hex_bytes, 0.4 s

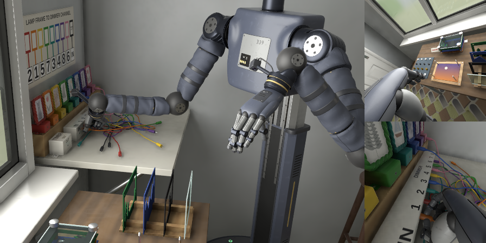R -369 630 1584, -45 89 10, 22 0 98, 0, tips 14 37 105, 18 58 109, 7 45 63, -10 43 56, -22 42 51. L 187 385 952, 0 100 0, 79 0 61, 96, tips 15 12 123, 21 -106 124, 4 -106 125, -13 -107 122, -28 -104 102. Base. Camera 646, 2 34 94, 100 -5 0

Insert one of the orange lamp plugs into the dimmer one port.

7FA8077FC800800800FFF7C876185F7D78A8877800800800800800800800800800800800800800800800000800800800800800800800800800800800800800800800800800800
